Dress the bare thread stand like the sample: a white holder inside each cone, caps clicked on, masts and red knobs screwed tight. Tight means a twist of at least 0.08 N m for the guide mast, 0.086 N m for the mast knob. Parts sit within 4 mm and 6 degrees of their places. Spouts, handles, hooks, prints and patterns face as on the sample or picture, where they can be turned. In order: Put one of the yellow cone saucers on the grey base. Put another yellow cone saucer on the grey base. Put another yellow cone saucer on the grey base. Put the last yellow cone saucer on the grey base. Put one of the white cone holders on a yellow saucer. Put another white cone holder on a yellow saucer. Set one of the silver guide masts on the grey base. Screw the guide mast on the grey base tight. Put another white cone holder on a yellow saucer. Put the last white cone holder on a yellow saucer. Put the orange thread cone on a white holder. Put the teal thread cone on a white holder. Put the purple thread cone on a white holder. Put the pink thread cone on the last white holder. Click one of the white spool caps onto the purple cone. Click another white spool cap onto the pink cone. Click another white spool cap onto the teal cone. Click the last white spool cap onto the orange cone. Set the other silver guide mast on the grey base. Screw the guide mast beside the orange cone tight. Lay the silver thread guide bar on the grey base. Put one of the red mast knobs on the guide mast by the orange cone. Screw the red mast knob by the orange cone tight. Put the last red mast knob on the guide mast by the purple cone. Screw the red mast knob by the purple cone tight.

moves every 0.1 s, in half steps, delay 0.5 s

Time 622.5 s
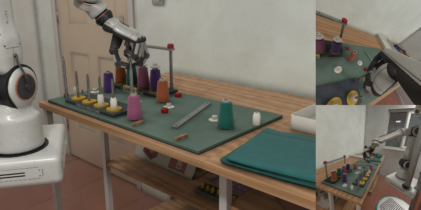C517 R472581623500600501600500498000t524552654i526581656m509564589r486560580l469560572e395481532

R498498502500608502500
R498498502500608502500
R500498502500608502500
R500498502500608504500
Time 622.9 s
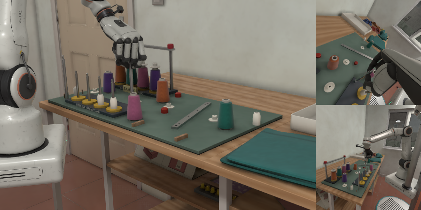C517 R471581624501600500570500428000t524552655i526580656m509564588r486560580l469560572e404484553

R500498502502608504500
R500498500502606502500
R502498500502600500500
R502498500502592500500
